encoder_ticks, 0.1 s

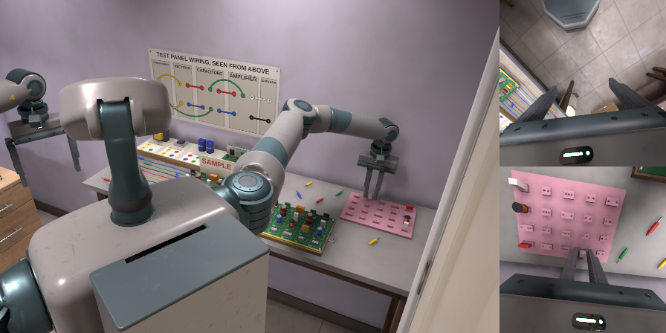R joints 96 53 104 63 79 75 129, 203 -914 35, 1 0 -100, 90 44 0, 24. L joints 104 17 -88 86 -77 97 -110, 623 28 254, 0 0 -100, 0 100 0, 128. Torso joints 648. Base. Camera -440 150 837, 68 -53 -51, -61 -80 2
3136,2651,3235,2769,2943,2901,3521,24,3230,2241,1052,3028,1170,3155,799,128,648,0,0,2048

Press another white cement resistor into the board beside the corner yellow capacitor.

3136,2651,3236,2768,2943,2901,3521,24,3230,2241,1052,3028,1170,3155,799,128,648,0,0,2048
